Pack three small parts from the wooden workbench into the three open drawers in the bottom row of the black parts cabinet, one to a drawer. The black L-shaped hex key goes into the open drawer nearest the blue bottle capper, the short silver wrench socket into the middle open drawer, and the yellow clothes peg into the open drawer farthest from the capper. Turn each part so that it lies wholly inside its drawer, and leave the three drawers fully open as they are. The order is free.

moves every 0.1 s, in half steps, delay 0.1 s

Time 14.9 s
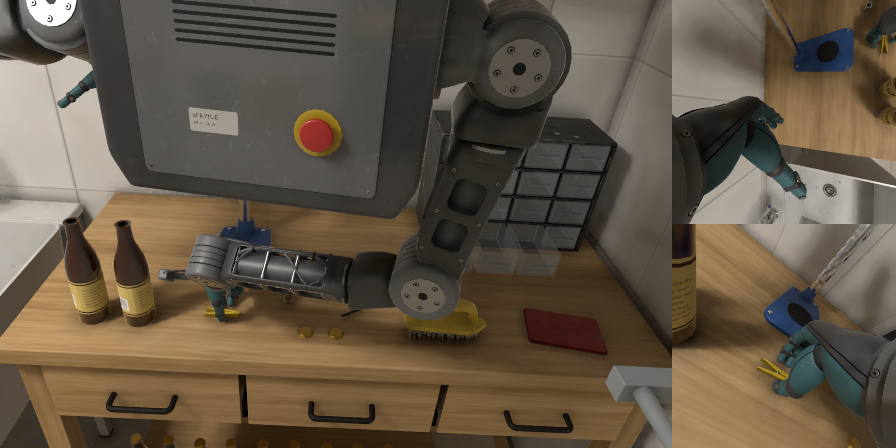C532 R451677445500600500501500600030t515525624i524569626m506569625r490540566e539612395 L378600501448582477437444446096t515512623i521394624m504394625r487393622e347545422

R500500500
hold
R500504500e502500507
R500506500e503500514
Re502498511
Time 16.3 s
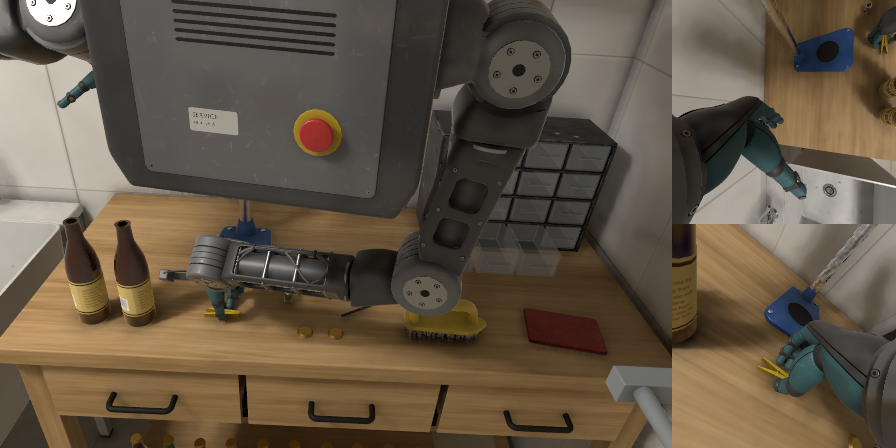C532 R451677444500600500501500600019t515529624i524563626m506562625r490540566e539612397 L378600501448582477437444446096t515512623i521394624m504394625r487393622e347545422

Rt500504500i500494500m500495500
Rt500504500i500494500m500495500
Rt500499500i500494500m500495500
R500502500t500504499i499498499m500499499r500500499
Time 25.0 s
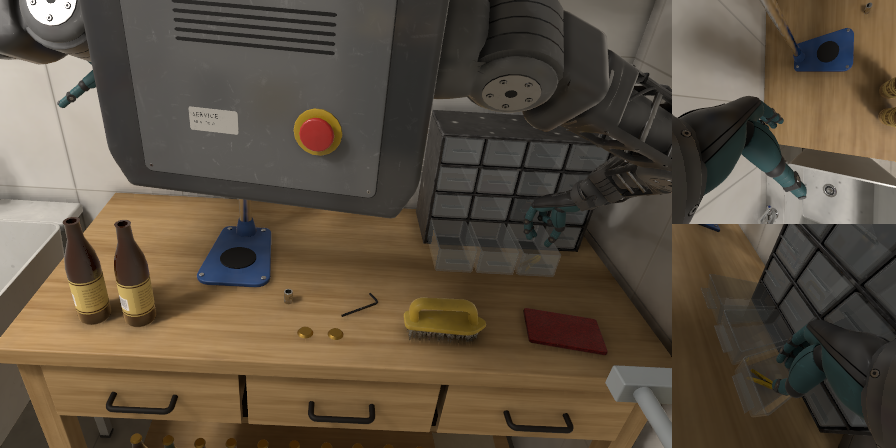C532 R626655494501600500439500579027t515526625i524568626m506568626r490540566e624559401 L378600501448582477437444446096t515512623i521394624m504394625r487393622e347545422

R454460429
R423482443
R403494463
R391500478
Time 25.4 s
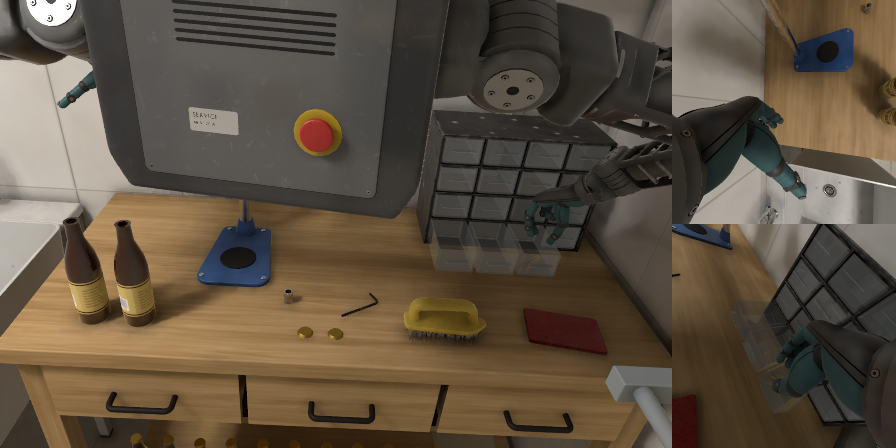C532 R615647481501600500439500580027t515526625i524568626m506568626r490540566e628548390 L378600501448582477437444446096t515512623i521394624m504394625r487393622e347545422

R392502481499500502500
R391502482
R391500482
R389500482
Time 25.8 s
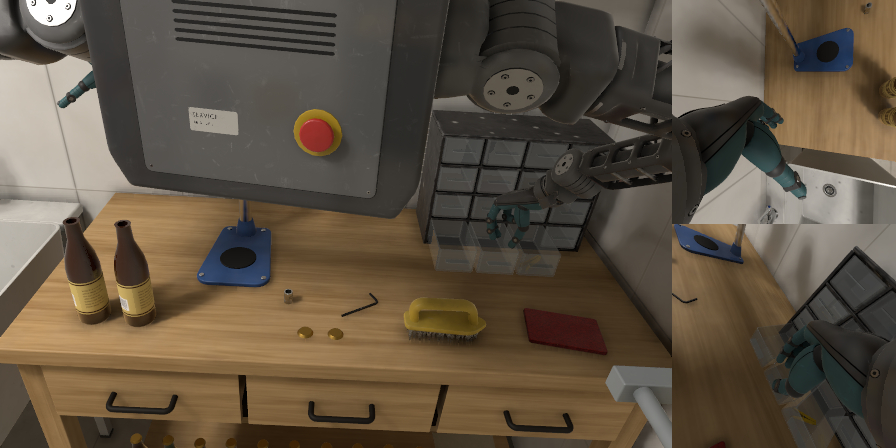C532 R591648477500600500439500579027t515526625i524568626m506568626r490540566e628548389 L378600501448582477437444446096t515512623i521394624m504394625r487393622e347545422

R390500480
R392502481500502500500
R392502481
R391500482
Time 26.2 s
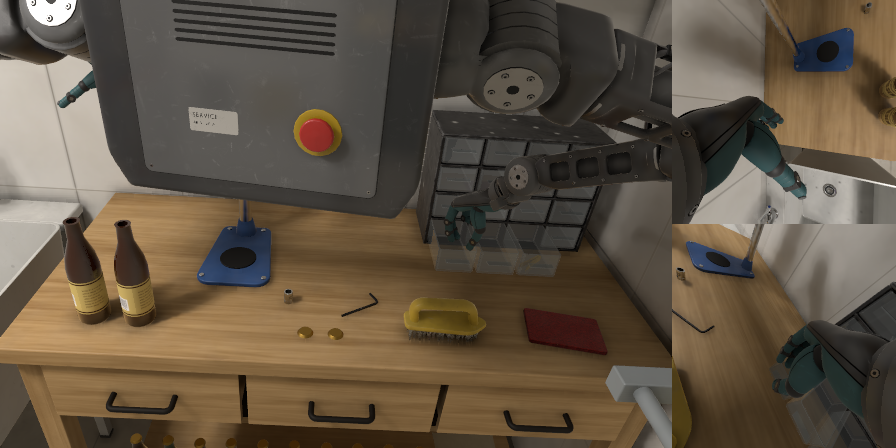C532 R568648473500600500440500580027t515526625i524568626m506568626r490540566e627554391 L378600501448582477437444446096t515512623i521394624m504394625r487393622e347545422

R392500481e482550519
R394502481e477558521
R394502481500502500500e471566521
R392502481
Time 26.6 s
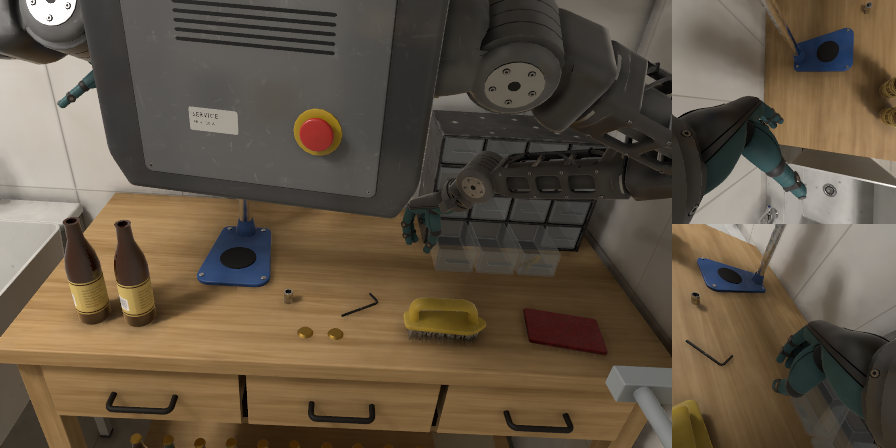C532 R545648469500600500440500580027t515526625i524568626m506568626r490540566e622566395 L378600501448582477437444446096t515512623i521394624m504394625r487393622e347545422

R392500481
R392502481
R392502481
R392504481
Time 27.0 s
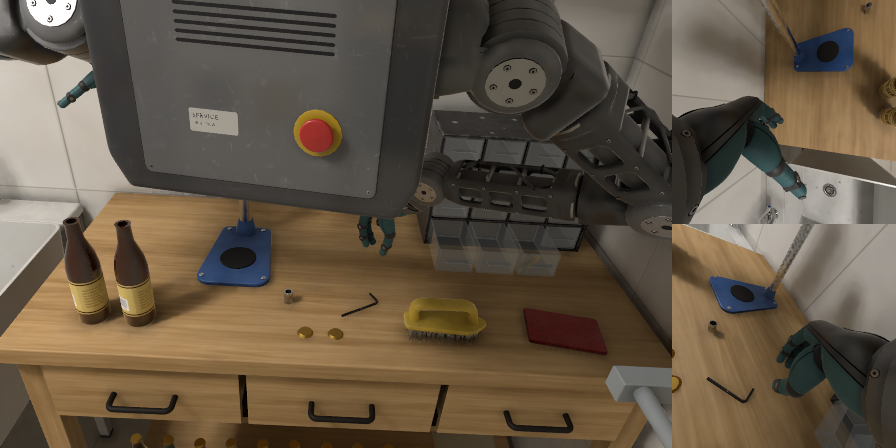C532 R522648465500600500441500581027t515526625i524568626m506568626r490540566e611583400 L378600501448582477437444446096t515512623i521394624m504394625r487393622e347545422

R392506481500502500500
R394514479e424564520
R400518481e425556519
R424520486
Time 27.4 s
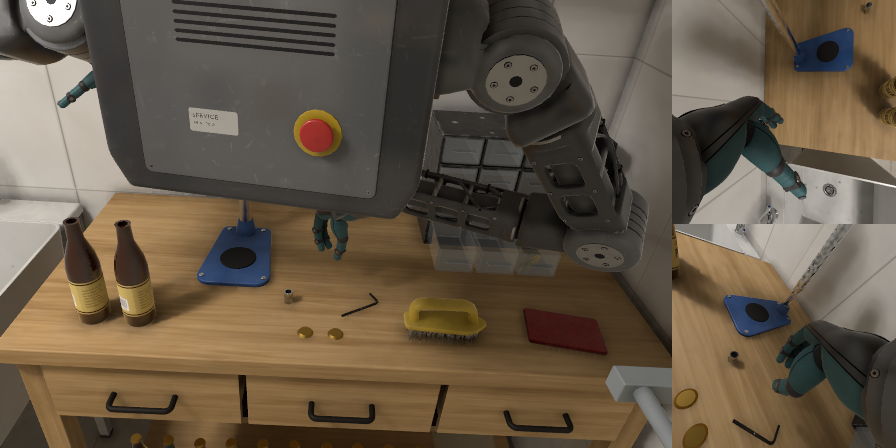C532 R499650461500600500442500581027t515526625i524568626m506568626r490540566e595597404 L378600501448582477437444446096t515512623i521394624m504394625r487393622e347545422

R449516489
R472510494
R485506499
R494502500
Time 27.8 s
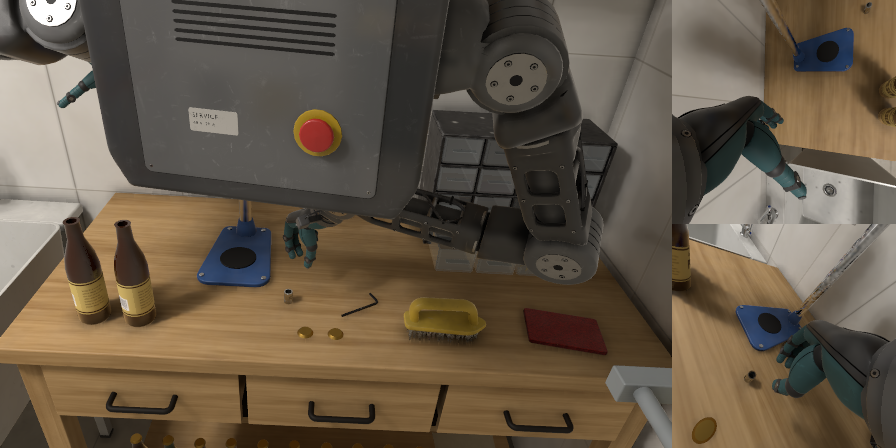C532 R489653459500600500442500581027t515526625i524568626m506568626r490540566e588601405 L378600501448582477437444446096t515512623i521394624m504394625r487393622e347545422

hold
hold
R493520497t500496500i499504500m500504500
R481540493
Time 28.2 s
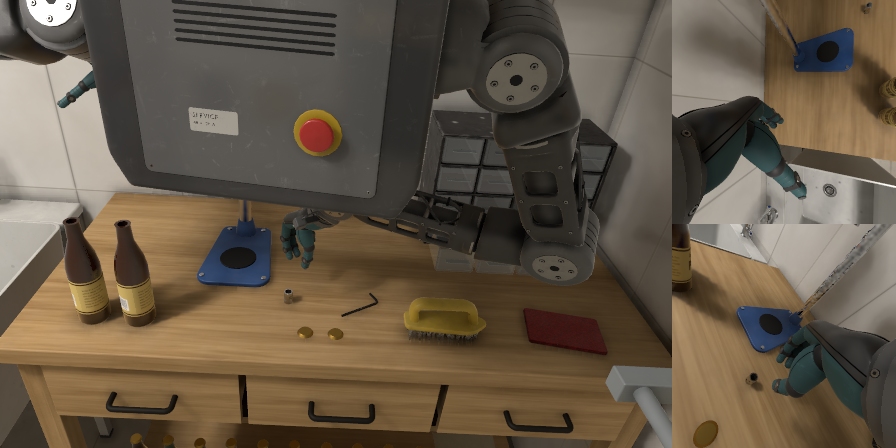C532 R488653459500600500442500581027t515526625i524568626m506568626r490540566e587602404 L378600501448582477437444446096t515512623i521394624m504394625r487393622e347545422

R472554489m500503500
R472556489
R481550493
R491540496
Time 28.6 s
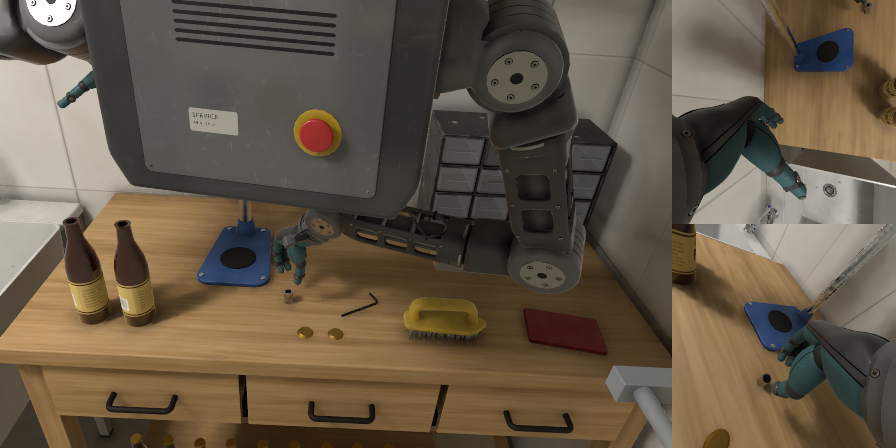C532 R483665457500600500442500581034t514522625i523572626m506572626r490540566e581605402 L378600501448582477437444446096t515512623i521394624m504394625r487393622e347545422

R498534499
R500528500501500503500
R500526500
R503524499500500500500e499500504
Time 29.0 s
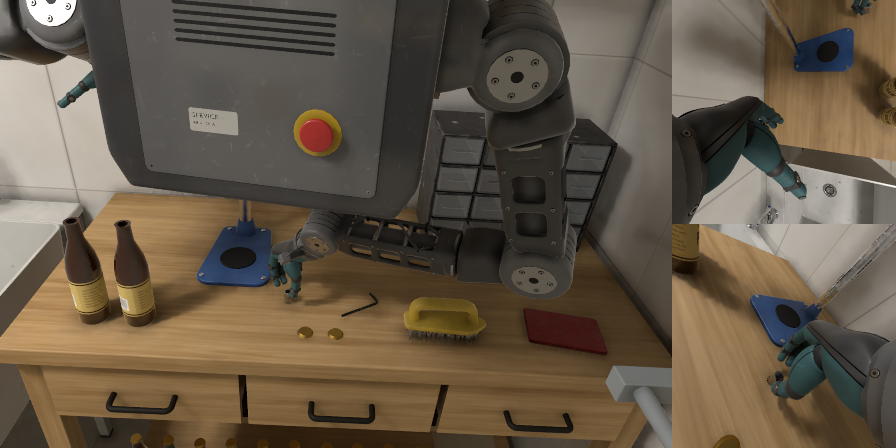C532 R482672457499600500442500581035t514522625i523572626m506572626r490540566e579606401 L378600501448582477437444446096t515512623i521394624m504394625r487393622e347545422

R500516500
hold
hold
hold
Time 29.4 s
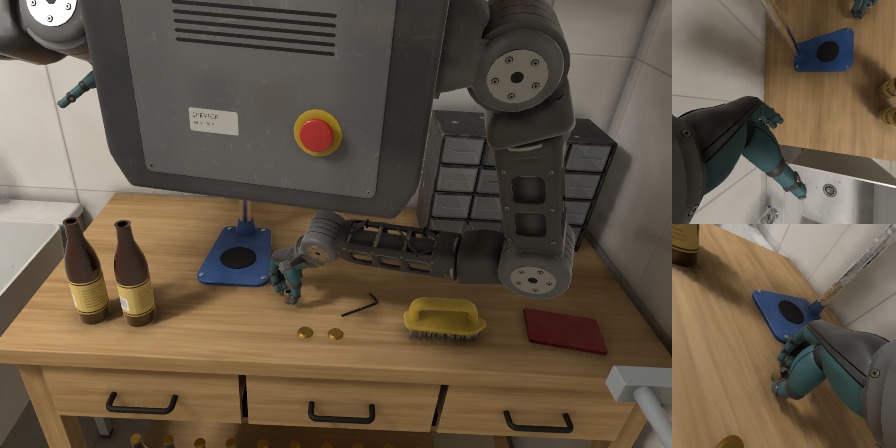C532 R482674457500600500441500581035t514522625i523572626m506572626r490540566e579606402 L378600501448582477437444446096t515512623i521394624m504394625r487393622e347545422

Rt501506500i500493500m500494500
hold
Rt500506500i500493500m500494500
Rt500505500i500493500m500494500
Rt500505500i500493500m500494500
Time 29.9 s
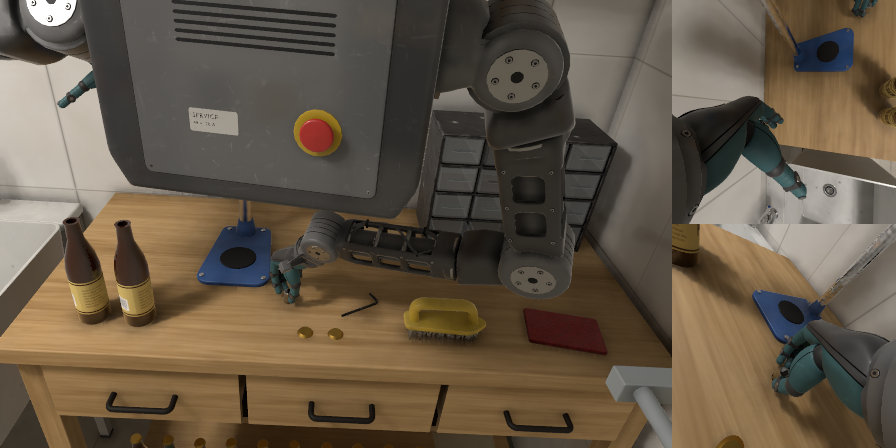C532 R482674457500600500441500581022t515528625i523564626m506565626r490540566e579606402 L378600501448582477437444446096t515512623i521394624m504394625r487393622e347545422

Rt500504500i500493500m500494500
Rt500505500i500493500m500494500
Rt500501499i500496499m500498499
Rt500507498i500497498m500497498
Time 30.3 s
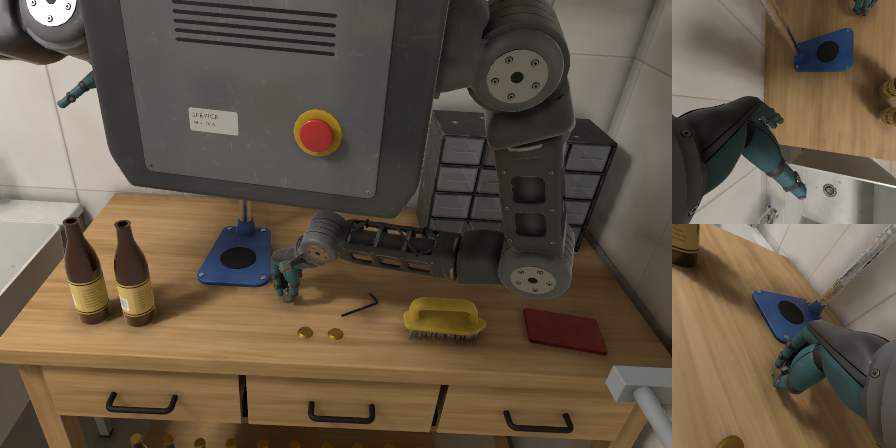C532 R482674457500600500441500581012t515531625i524557627m506559626r490540566e579606402 L378600501448582477437444446096t515512623i521394624m504394625r487393622e347545422

Rt501512496i499496498m500496497r500500497
Rt501515495i499495498m500494497
Rt501514496r500500497
Ri499494498m499492497r500500497
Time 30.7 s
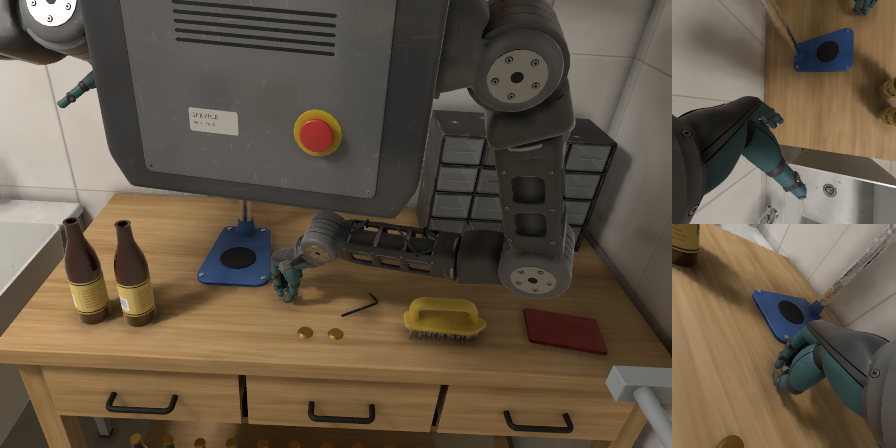C532 R482674457500600500441500581010t516533624i524556626m507560625r490540563e579606402 L378600501448582477437444446096t515512623i521394624m504394625r487393622e347545422

Rt500512497
Rr500500497
hold
Rt500512496r500501497
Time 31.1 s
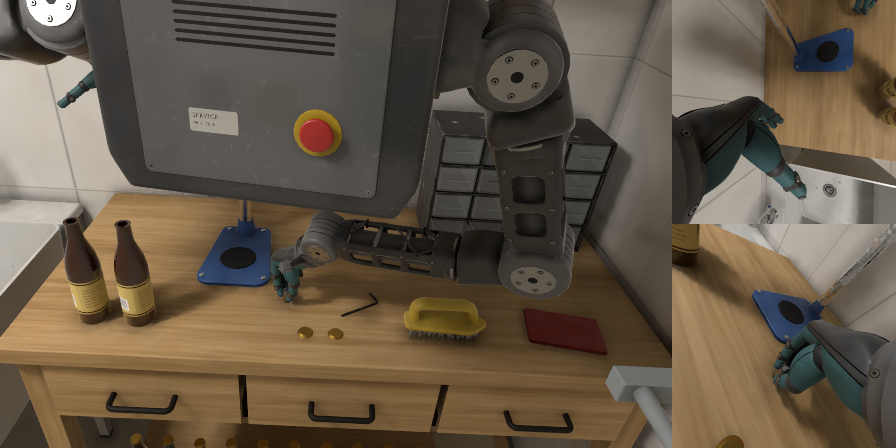C532 R482674457500600500441500581009t516533624i524555625m506560626r490540560e579606402 L378600501448582477437444446096t515512623i521394624m504394625r487393622e347545422

hold
hold
Rr500501498
hold
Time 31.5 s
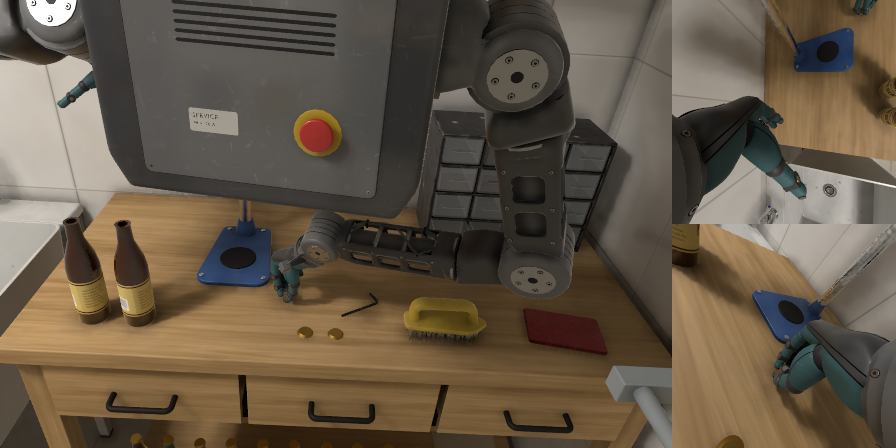C532 R482674457500600500441500581009t516534624i524555625m506560626r490542556e579606402 L378600501448582477437444446096t515512623i521394624m504394625r487393622e347545422

hold
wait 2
R500478500
R502456501
R509432504
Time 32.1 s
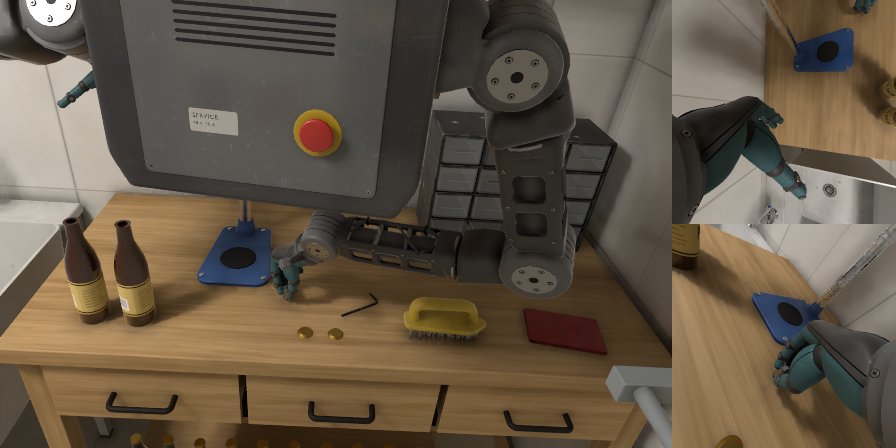C532 R482670457499600500441500581009t516534624i524555625m506560626r490542556e580606402 L378600501448582477437444446096t515512623i521394624m504394625r487393622e347545422

R519416507
R528404511
R539406510500502500500e543474516
R559424514
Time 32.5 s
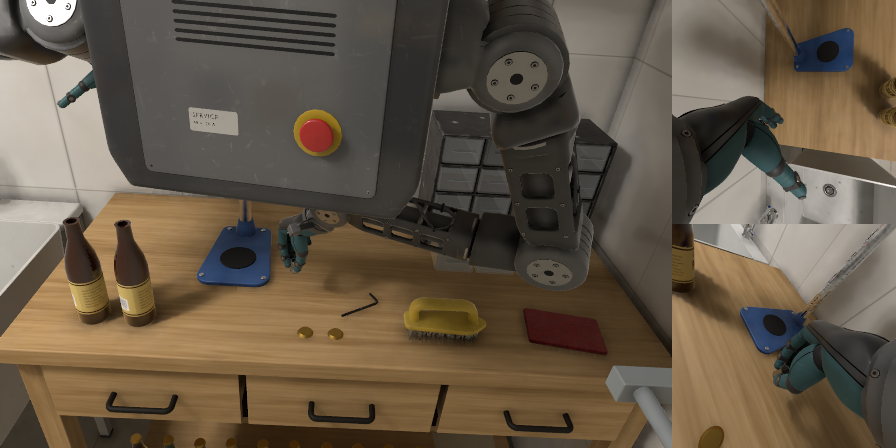C532 R488651458499600500442499581009t516534624i524555625m506560626r490542556e588601404 L378600501448582477437444446096t515512623i521394624m504394625r487393622e347545422

R581446518
R597470520498502499500
R604488520
R604498520500502500500
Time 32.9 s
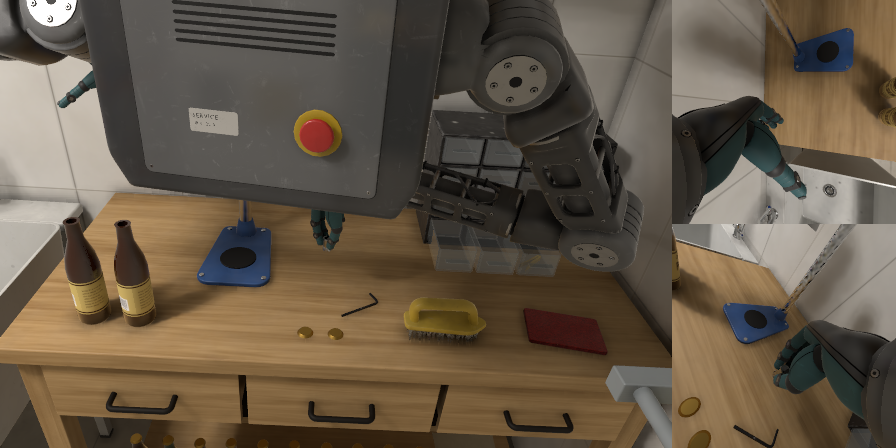C532 R507643462500600500443500582009t516534624i524555625m506560626r490542556e604590402 L378600501448582477437444446096t515512623i521394624m504394625r487393622e347545422

R604500520
R605500523
R605500523500502500500
R606502521
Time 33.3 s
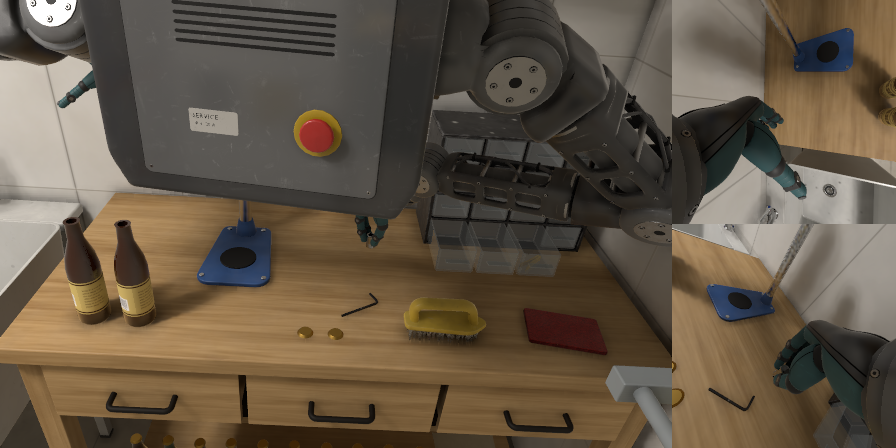C532 R530643467499600500444500583009t516534624i524555625m506560626r490542556e617575396 L378600501448582477437444446096t515512623i521394624m504394625r487393622e347545422

R606502519500502500500
R606500521t499512496m500492496r500501500
R606500521500502500500
R606500521
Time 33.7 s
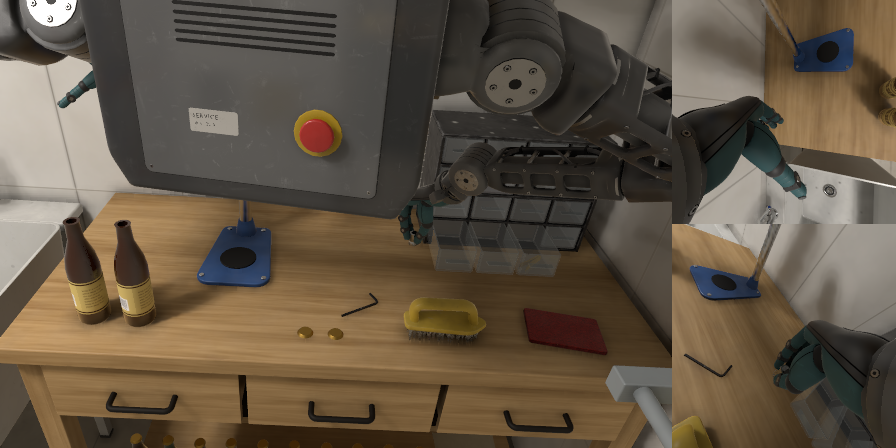C532 R552643471499600500445500583009t516533624i524555625m506560625r490543556e625559392 L378600501448582477437444446096t515512623i521394624m504394625r487393622e347545422

R606500521501502498500
R604500520501504498500
R604502520
R602504524
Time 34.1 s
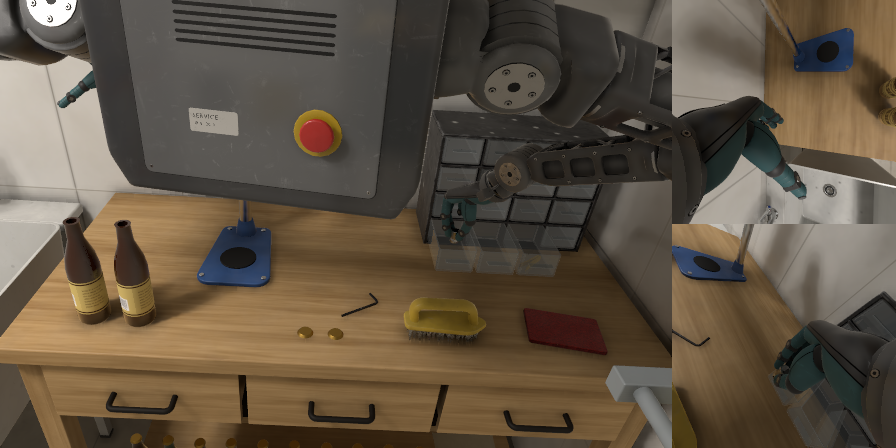C532 R575644475500600500446500584009t515533624i524555625m506560625r490543556e628549389 L378600501448582477437444446096t515512623i521394624m504394625r487393622e347545422

R599504531500502500500
R589512542
R578520553
R561526564
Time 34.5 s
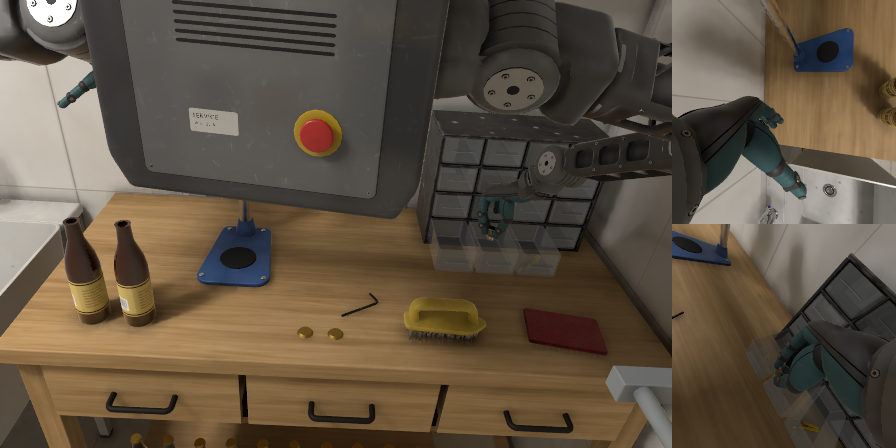C532 R594646484499600500447500585009t515533624i524555625m506560625r490543556e628550391 L378600501448582477437444446096t515512623i521394624m504394625r487393622e347545422

R547528569500502500500e484546547
R529526560
R517518545
R508512524
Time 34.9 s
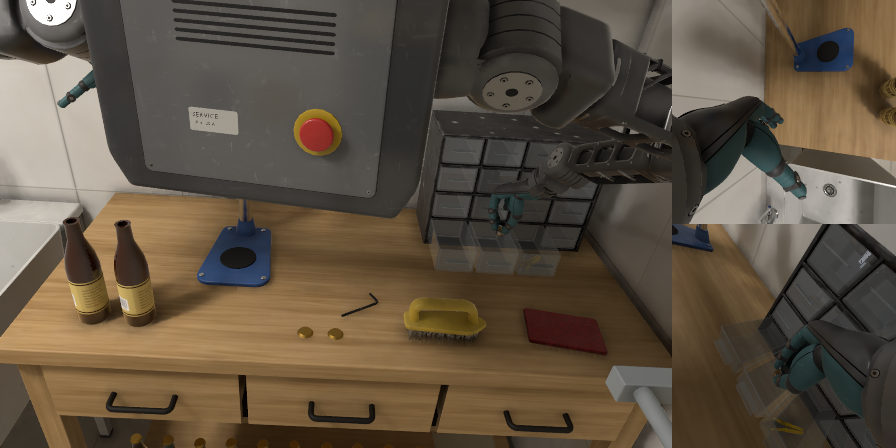C532 R602651496499600500448500585009t515533624i524555625m506560625r490543556e624559399 L378600501448582477437444446096t515512623i521394624m504394625r487393622e347545422

R505506515
hold
hold
hold
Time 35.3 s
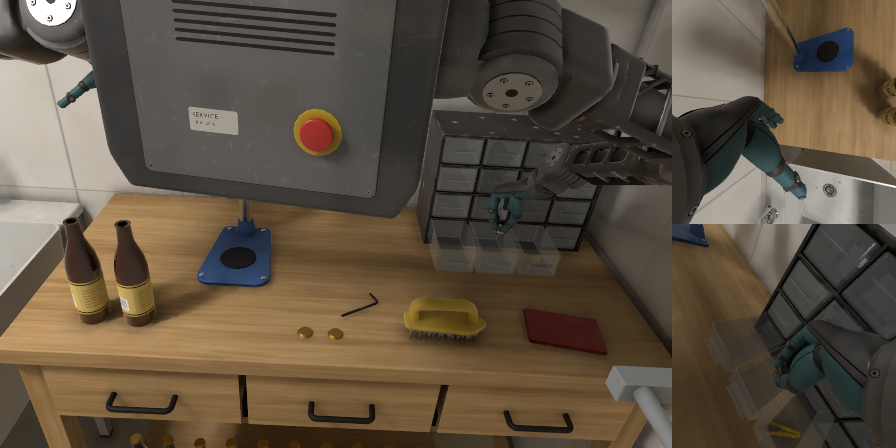C532 R602652498499600500448500585009t515533624i524555625m506560625r490543556e624560401 L378600501448582477437444446096t515512623i521394624m504394625r487393622e347545422

hold
R499514502
R497530503501500498500
R497540503
R500542500
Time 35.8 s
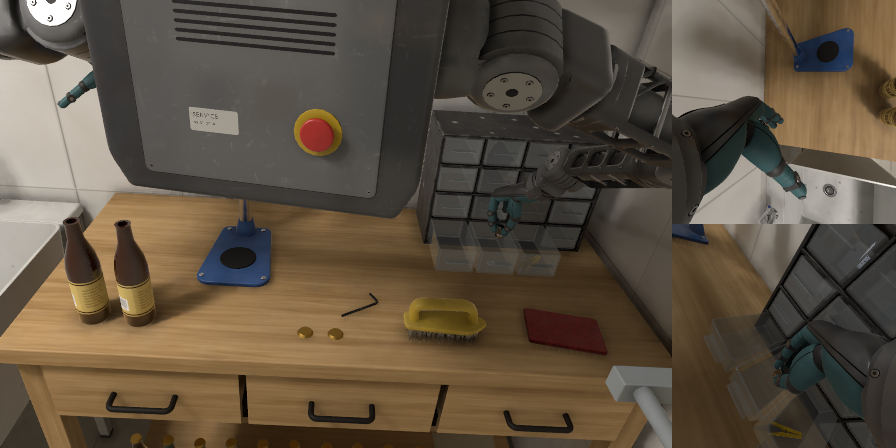C532 R602656499500600500448500585009t515533624i524555625m506560625r490543556e622563402 L378600501448582477437444446096t515512623i521394624m504394625r487393622e347545422

R500542500
R498542499
R500540500
R501536498
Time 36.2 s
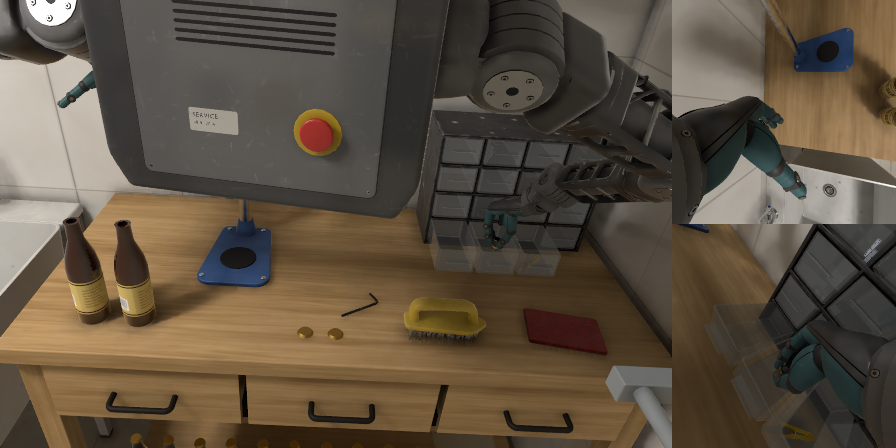C532 R602665499500600500448500585009t515533624i524555625m506560625r490543556e619569404 L378600501448582477437444446096t515512623i521394624m504394625r487393622e347545422

R500528500
R502522501
hold
R500504500
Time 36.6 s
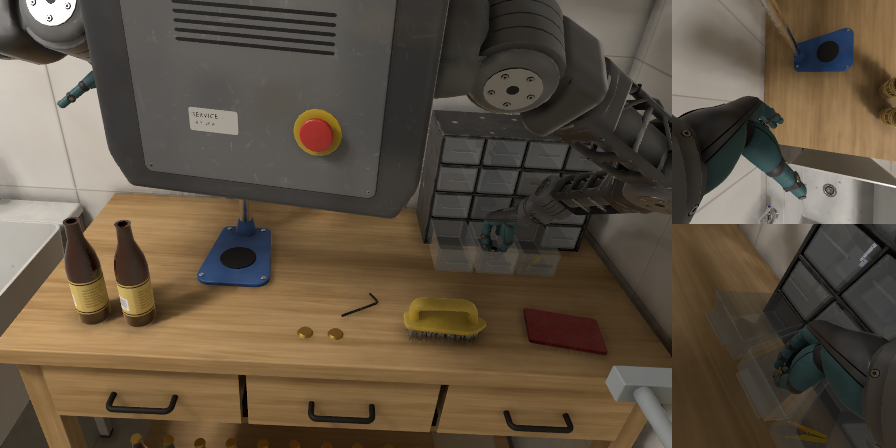C532 R602671499500600500448500585009t515533624i524555625m506560625r490543556e617572405 L378600501448582477437444446096t515512623i521394624m504394625r487393622e347545422

R500500500
hold
hold
hold
Rt499506498i499498499m500496498
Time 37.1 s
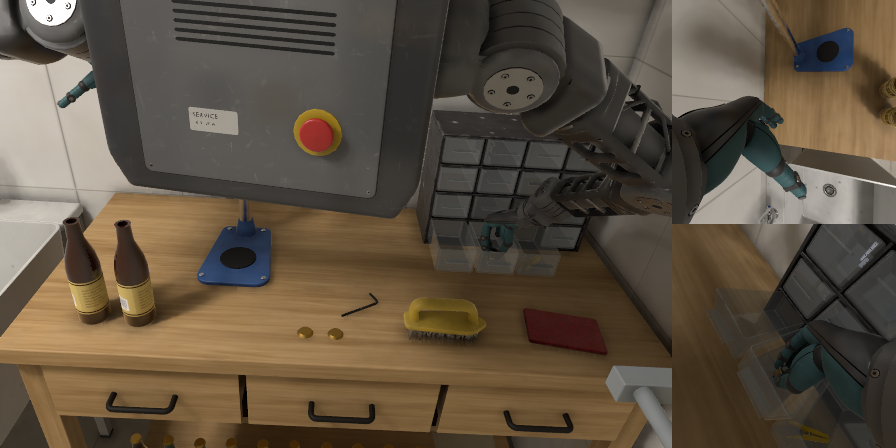C532 R602671499500600500448500585009t515533624i524555625m506560625r490543556e617572405 L378600501448582477437444446096t515512623i521394624m504394625r487393622e347545422

Rt501500500i500499500m500499500
Rt500498500i500502500m500502500
Rt500496500i500504500m500504500
Rt499494500i501511500m500507500r500499502
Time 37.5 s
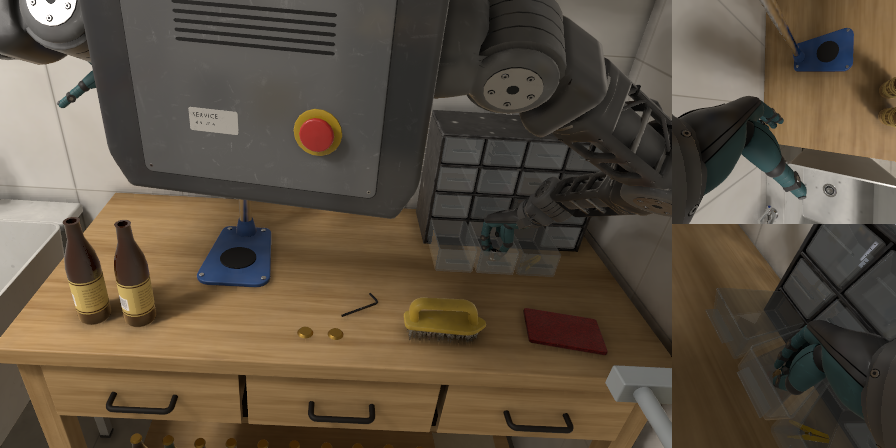C532 R602671499500600500448500585014t516531624i524557625m506562625r490543556e617572405 L378600501448582477437444446096t515512623i521394624m504394625r487393622e347545422

Rt500496500i500509500m500505500r500499505
Rt500499500m500502500r500499505
Rr500499506
Rr500499505
